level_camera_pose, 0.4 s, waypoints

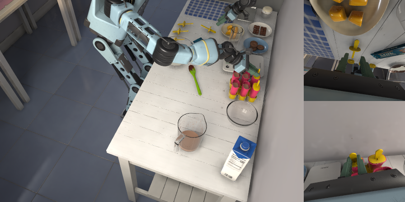R 509 938 892, 84 50 -22, -24 -3 -97, 16. L 404 973 1355, -56 80 22, -37 -1 -93, 35. Base. Camera 1057, -1 79 61, 100 1 0
R627735473584550478476497403016 L601743589444580522463499407035 B500500500

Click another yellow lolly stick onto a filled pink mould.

R627736473584550478476498403000 L601744589444580521464500407035
